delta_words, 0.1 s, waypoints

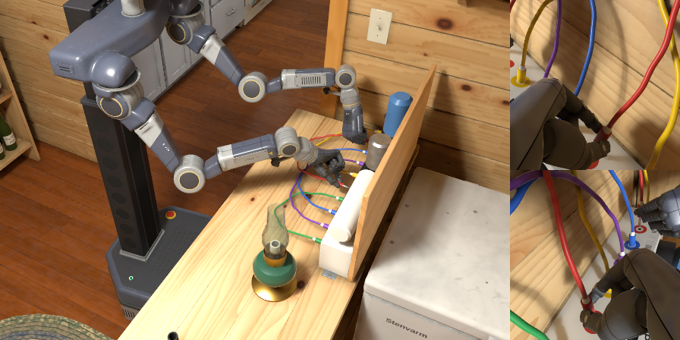R 251 1169 1197, 58 67 -45, 47 17 86, 2, tips 16 34 124, 16 57 125, 7 45 63, -10 43 56, -22 41 51. L 359 1170 1403, 66 75 12, 43 -50 75, 3, tips 16 -34 125, 16 -58 126, 6 -45 63, -10 -43 56, -22 -42 51. Base. Camera 1235, 0 68 73, 100 1 0

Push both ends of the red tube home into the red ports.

R right 10 near 5 tipaway 0 close 2t502516495i503485494m500500500r500500500l500500500 L right 11 near 6 tipaway 0 close 3t501491498i501510497m500500500r500501501l500500500 B500500500
